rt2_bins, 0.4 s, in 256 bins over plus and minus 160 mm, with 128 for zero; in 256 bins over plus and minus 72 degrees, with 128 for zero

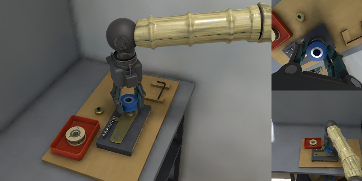R 764 216 95, 0 0 -100, 14 -99 0, 56. Camera 142 322 660, 75 -16 -64, -24 -97 -5

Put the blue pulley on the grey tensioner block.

0 128 127 122 128 128 128 141
